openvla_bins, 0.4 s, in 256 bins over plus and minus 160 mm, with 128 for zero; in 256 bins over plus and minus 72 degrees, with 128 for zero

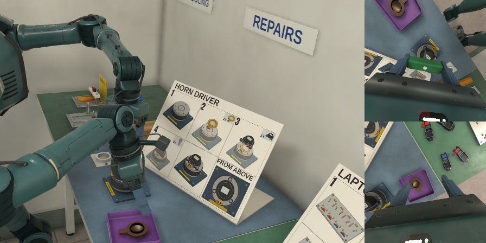R -86 178 930, 26 88 40, 10 39 -92, 80. L -157 53 1105, -9 90 42, -85 -29 43, 75. Base. Camera 707, 9 -90 -42

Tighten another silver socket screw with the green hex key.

128 128 128 128 128 128 186 128 131 130 129 124 126 152 128 128 128
